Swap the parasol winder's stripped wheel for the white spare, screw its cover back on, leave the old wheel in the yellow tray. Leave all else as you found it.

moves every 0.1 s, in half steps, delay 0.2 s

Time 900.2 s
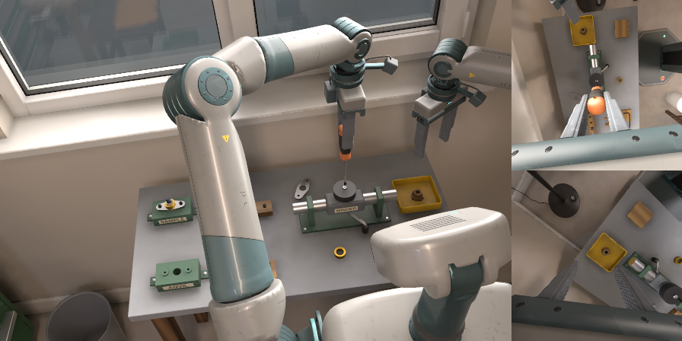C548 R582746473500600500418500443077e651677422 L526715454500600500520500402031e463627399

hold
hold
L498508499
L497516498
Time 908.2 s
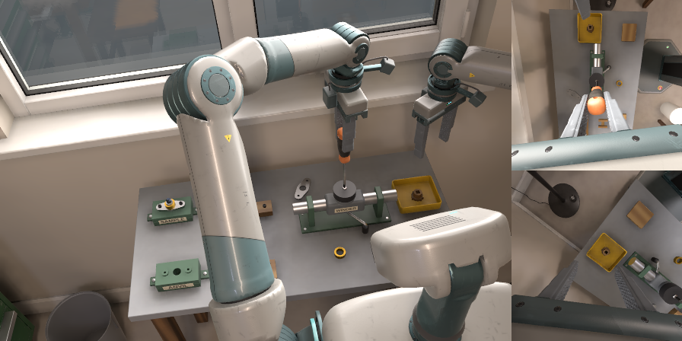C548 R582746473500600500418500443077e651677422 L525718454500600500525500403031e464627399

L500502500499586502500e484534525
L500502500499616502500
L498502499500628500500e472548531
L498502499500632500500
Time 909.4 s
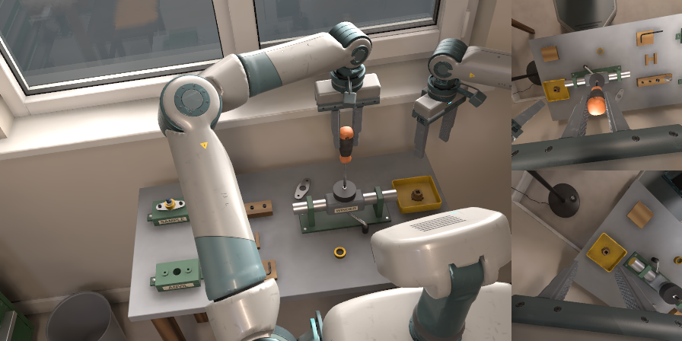C548 R582746473500600500418500443077e651677422 L526718454500600500400500503031e454644409

L500502500500634500500
L502502497502634501500e497542520
L502502497502634501500
L498502499501634498500e495536516
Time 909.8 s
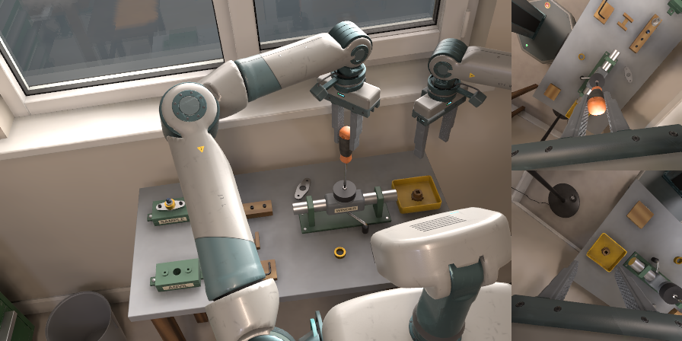C548 R582746473500600500418500443077e651677422 L527718454500600499431500573031e452651413

L497502498501634498500
L497502498501634498500
L498502499501636498500e496538515
L497502500501636498500
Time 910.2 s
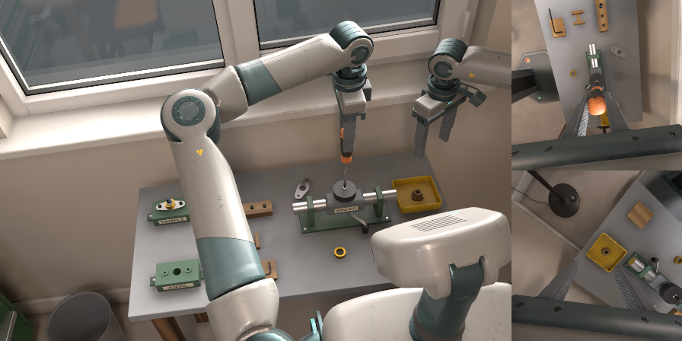C548 R582746473500600500418500443077e651677422 L527718454500600499503501600031e452657416

L497502500501634498500
L499502502501634498500e497532510
L499500502501628498500
L498500499504592498500
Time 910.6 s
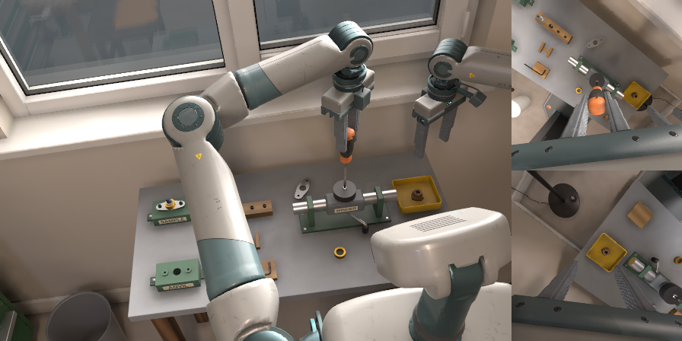C548 R582746473500600500418500443077e651677422 L526718454499600499579501561031e451664418

hold
L498500499504518498500
hold
hold
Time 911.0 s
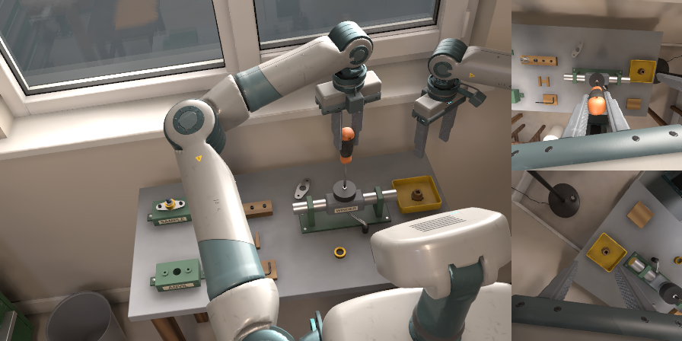C548 R582746473500600500418500443077e651677422 L526718454499600499596501526031e451666419

hold
L500490497
L500480497503492500500
L500478497503456500500
L498484496501416498500e499476492
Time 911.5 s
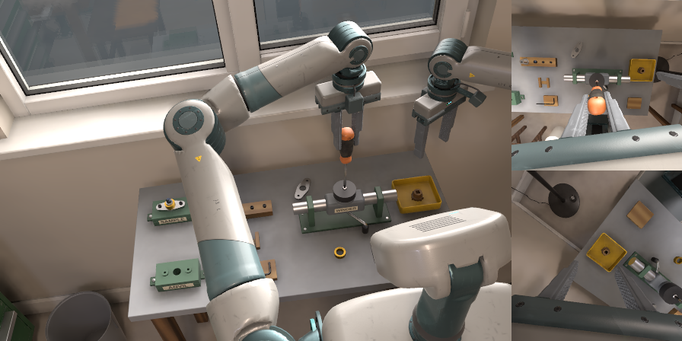C548 R582746473500600500418500443077e651677422 L526718454499600499597501525031e451665419

L498492496501384498500e500474490
L498496496501372498500e498472489
L501498498500368500500
L500498500500368500500e507472490
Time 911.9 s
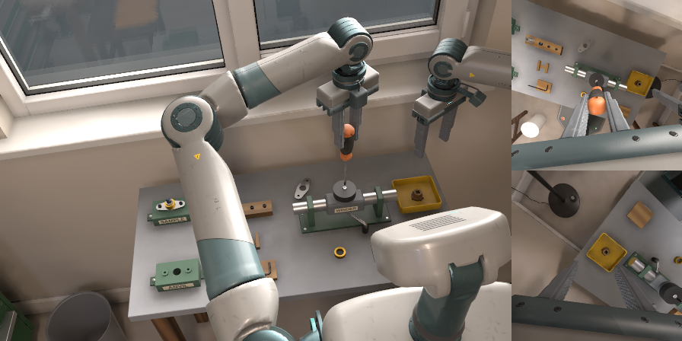C548 R582746473500600500418500443077e651677422 L526715454500600500580500560031e451662418

L500498500500368500500
L500498500500368500500e507468488
L500498500500368500500
L500496500500366500500
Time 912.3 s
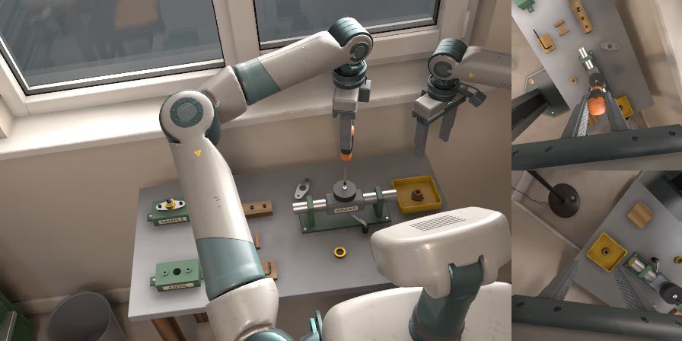C548 R582746473500600500418500443077e651677422 L527715454500600500505500600031e451655415

L497498500500366500500e509468484
L497496500500366500500
L497498500500368500500
L497496500500368500500e510466483
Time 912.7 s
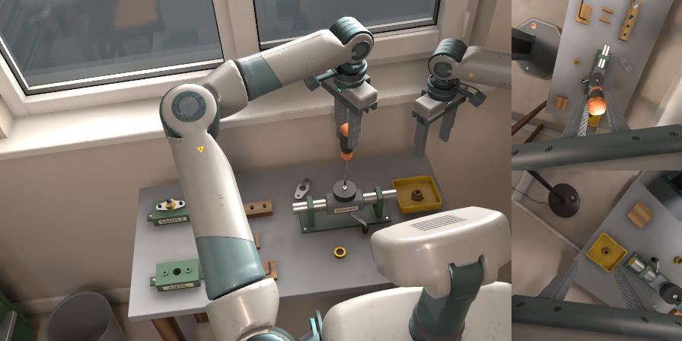C548 R582746473500600500418500443077e651677422 L527715455500600500440500580031e452651413

L495498496501368498500
L497498498502366501500
L498498496502366501500e517462480
L497498498500366500500
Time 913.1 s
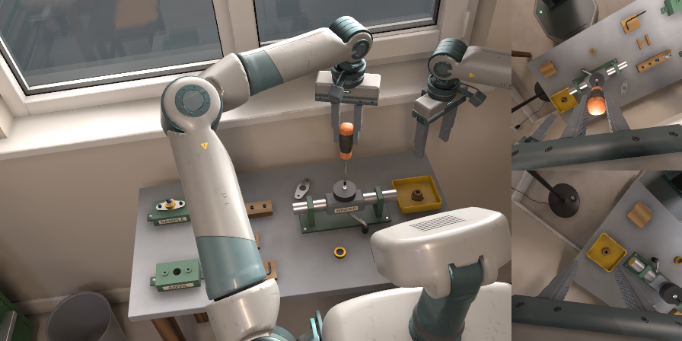C548 R582746473500600500418500443077e651677422 L526715455500600500400500505031e454643409

L495496496501368498500e521458475
L494496495501368498500
L495496496500368500500e529458474
L495498496500366500500
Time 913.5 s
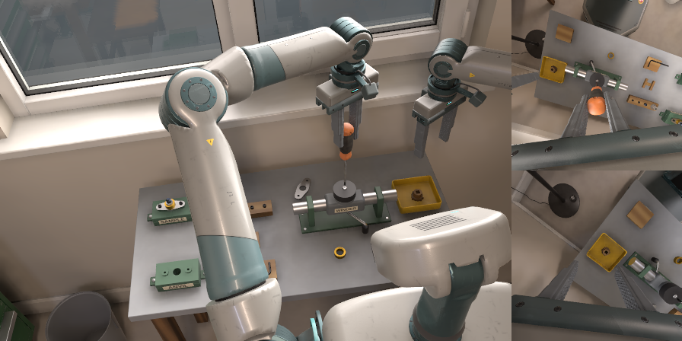C548 R582747473500600500418500443077e651677422 L526715455500600500426500433031e458635405

L497498498500366500500
L501498496502374501500e536462475
L501496496502412501500
L500496497502452501500
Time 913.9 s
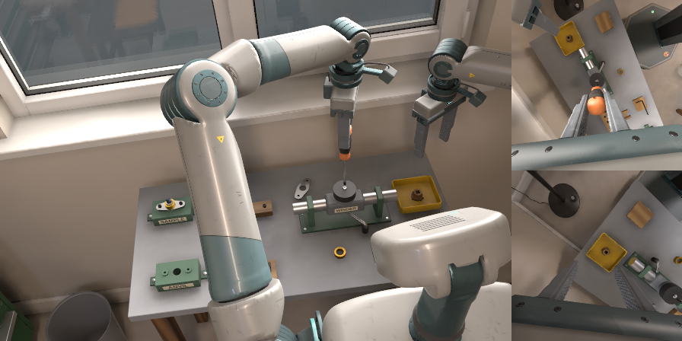C548 R582746473500600500418500443077e651677422 L526715455500600500486500401031e461630401

hold
hold
L497498498
L498498496
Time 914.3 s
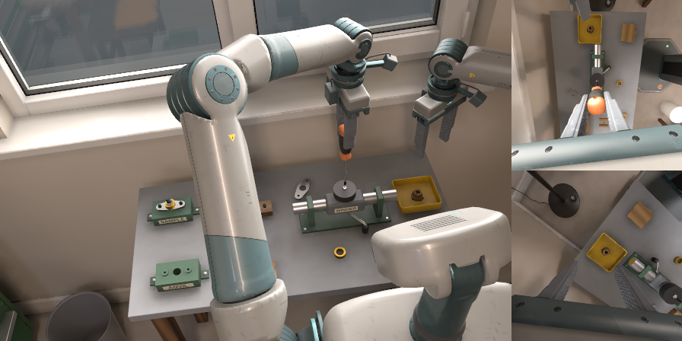C548 R582746473500600500418500443077e651677423 L526715454499600500525500403031e465626398

L498500493
L498504493
L496510495
L496516495
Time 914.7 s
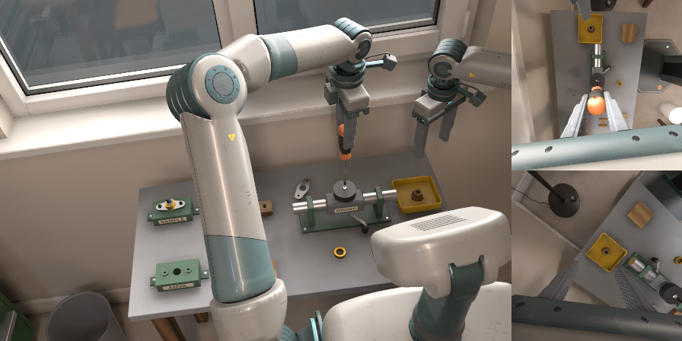C548 R582746473500600500418500443077e651677423 L526716454499600500525500403031e465626398

L498514496
L498508496
L496502499498524499500
L496502499498564499500e482528521
